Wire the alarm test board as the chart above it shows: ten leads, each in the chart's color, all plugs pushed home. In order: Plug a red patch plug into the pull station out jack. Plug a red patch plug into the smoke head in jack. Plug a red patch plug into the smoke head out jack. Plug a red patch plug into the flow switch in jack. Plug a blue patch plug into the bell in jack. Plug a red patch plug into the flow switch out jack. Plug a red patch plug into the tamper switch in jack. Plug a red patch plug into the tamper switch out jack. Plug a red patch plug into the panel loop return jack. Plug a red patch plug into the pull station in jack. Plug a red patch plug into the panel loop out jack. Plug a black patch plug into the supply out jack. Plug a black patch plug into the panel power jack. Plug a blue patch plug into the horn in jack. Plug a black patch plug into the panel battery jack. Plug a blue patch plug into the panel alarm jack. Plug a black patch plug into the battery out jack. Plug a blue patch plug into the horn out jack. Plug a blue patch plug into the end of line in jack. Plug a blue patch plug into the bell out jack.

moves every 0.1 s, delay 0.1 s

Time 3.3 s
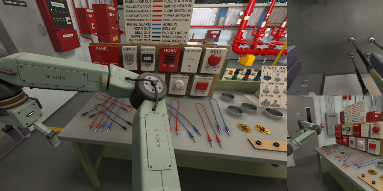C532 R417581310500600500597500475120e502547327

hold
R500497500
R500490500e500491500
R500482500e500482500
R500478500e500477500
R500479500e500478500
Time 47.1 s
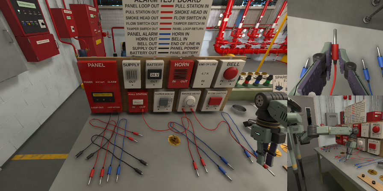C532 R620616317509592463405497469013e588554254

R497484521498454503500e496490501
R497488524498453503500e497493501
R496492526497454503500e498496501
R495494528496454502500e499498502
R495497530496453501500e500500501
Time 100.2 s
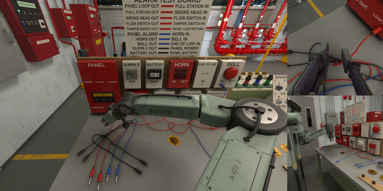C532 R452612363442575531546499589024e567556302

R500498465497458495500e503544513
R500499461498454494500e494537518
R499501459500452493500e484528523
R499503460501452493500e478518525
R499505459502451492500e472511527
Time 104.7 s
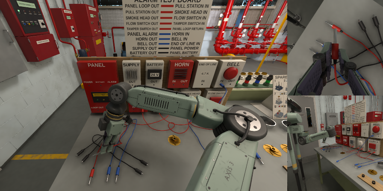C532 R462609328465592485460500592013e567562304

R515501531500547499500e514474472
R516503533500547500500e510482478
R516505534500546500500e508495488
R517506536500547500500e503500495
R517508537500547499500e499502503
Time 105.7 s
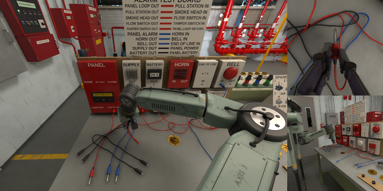C532 R478616364486593534593500537013e568555300

R512518555500528500500
R509517554501515499500
R505515544501506499500
R502510531e487508513
R499505516
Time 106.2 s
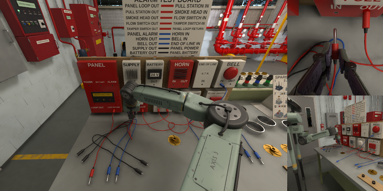C532 R484624390499593536600500503013e557563314

hold
hold
R500500500500500500500
R500500500
R500500500
R500500504499501500500
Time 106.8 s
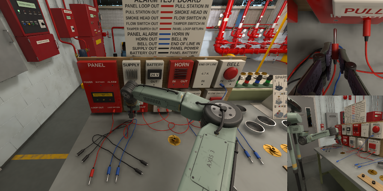C532 R483625392499593537600500503013e556564315

R500500508499502500500
R500500510
R500500510501501500500
R500500508504501500500
R500500507507500500500
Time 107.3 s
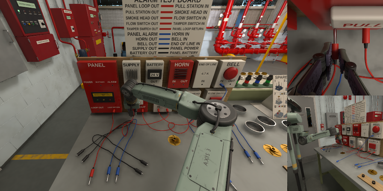C532 R483625396500593537600500500013e554564317

R500500505514500500500
R500500502520500500500e515497488
R500501500524499500500
R501500500524499500500
R500501500521499501500e512509492
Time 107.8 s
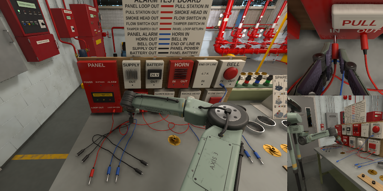C532 R483625398500577564600499501013e559564313

R500501502518499501500
R500501506512500500500
R501501512505500500500
R501501516
R501501519e494500505
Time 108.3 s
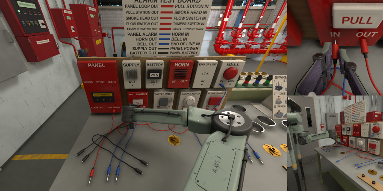C532 R483625400499562578600500501013e563569311

R501501517e496501504
Re497502503
hold
hold
hold
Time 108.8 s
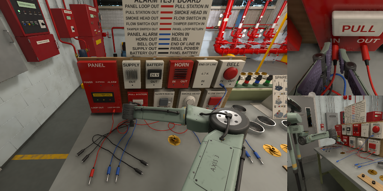C532 R483626402499562578600500501013e562569312

hold
hold
hold
R500501503501500500511
R499501501
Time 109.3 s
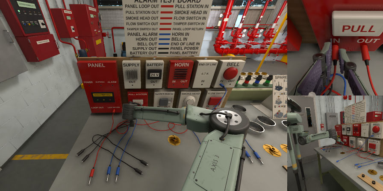C532 R483625402499562578600500501013e562569312

R499502499
R499498496
R500491489
R498484479499498500500e507486490
R494478465498489500500e516479478
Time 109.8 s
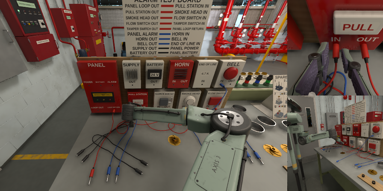C532 R483622398498562579600500502024e563567310

R490476455497479499500e527476465
R489480455495468498500e530475456
R487486459493460497500
R487490465493459497500
R487491471495463498500e512493477
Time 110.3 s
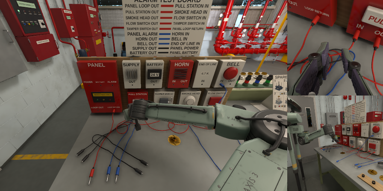C532 R477614378465568564587499549024e573556294

R487493474496465498500e515529493
R485495471496462496500e514559508
R482496465496457495500
R479498462497454494500
R477499460497452494500e482527532
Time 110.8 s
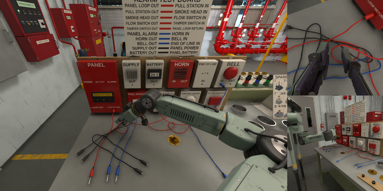C532 R470611362439576525537499593024e579570291

R476502460498452493500e474516537
R477503462500453493500e469508538
R477505462502453493500e463503539
R477506462502452493500e457501540
R477508463503452493500e454499538
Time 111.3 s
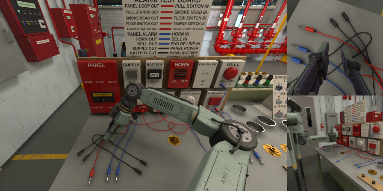C532 R457613340454584472447500585024e562578313

R478509466505452494500e453496534
R480511467506452496500e452490529
R481513469506453497500e453493525
R483518470506456498500e455500521
R483523471506460499500e457506518
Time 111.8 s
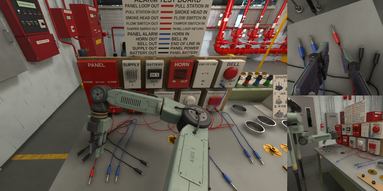C532 R447618325489590457403500525024e543576325

R487526478504474499500e472508511
R492525487502489500500
R497516495501497500500
hold
hold
